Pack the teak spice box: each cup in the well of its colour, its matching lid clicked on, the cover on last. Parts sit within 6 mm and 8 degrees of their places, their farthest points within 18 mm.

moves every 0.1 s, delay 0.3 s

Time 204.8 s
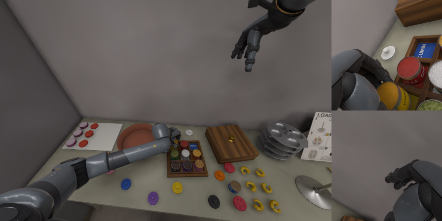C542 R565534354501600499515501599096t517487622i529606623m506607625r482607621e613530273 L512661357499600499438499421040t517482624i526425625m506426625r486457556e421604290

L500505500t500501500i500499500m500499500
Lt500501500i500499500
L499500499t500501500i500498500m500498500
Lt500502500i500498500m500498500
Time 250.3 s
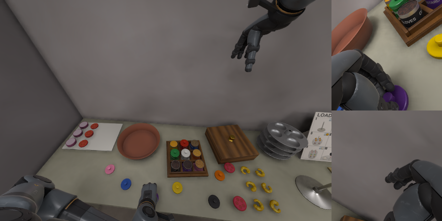C542 R565534354501600499515501599096t517487622i529606623m506607625r482607621e613530273 L484673288499600500507500400015t517470624i525438625m506438625r487460567e400601275

Lt501489497i500505498m500505498r500500499
Lt502479493i499509496m500509495r500500497
Lt503473489i499512494m500512493
L500501500t503475490i499512495r500500497
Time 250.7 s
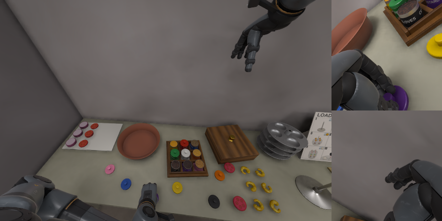C542 R565534354501600499515501599096t517487622i529606623m506607625r482607621e613530273 L484673288499600500508500400011t517469624i524442625m506441625r487460567e400601275

L500499500t503475490i499513495m500513494r500500497
L501491500t502476490r500500497
L502482501r500500497
L506474505
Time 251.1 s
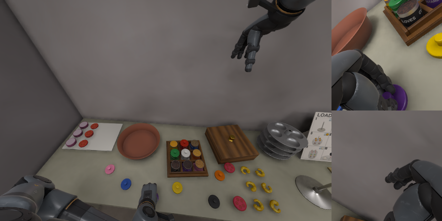C542 R565534354501600499515501599096t517487622i529606623m506607625r482607621e613530273 L484673288499600500507500400007t517465623i524443624m506442624r487460563e400601275

L511469509500501500500r500499497e505498511
L519470514e513501516
L525475519500502500500
L532480525r500499498
